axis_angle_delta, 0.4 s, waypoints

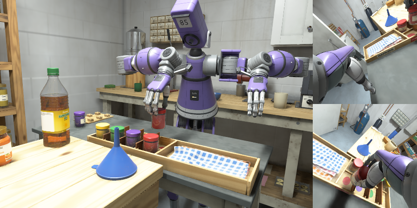R 599 -64 158, 0 0 -100, 96 -29 0, 48, tips 15 16 124, 22 78 125, 3 78 125, -13 72 122. L 492 268 162, 9 -1 -100, -99 11 -9, 96, tips 15 12 123, 21 -106 124, 4 -106 125, -12 -107 121. Base. Camera 1385 151 333, -94 -27 -18, -28 96 3

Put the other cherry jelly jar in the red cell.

right position: 0.3 2.1 -3.7; rotation: 0.19 -0.97 0.13 0.2; gripper: 3.3; thumb: 0.2 3.1 -0.8; index: -0.3 -2.0 -0.4; middle: 0.2 -1.3 -0.3; ring: 0.0 0.1 0.0
left position: 0.0 0.0 0.1; rotation: -0.54 -0.82 -0.19 0.1; thumb: 0.0 0.0 0.0; index: 0.0 0.0 0.0; middle: 0.0 0.0 0.0; ring: 0.0 0.0 0.0
base: 0.0 0.0 0.0
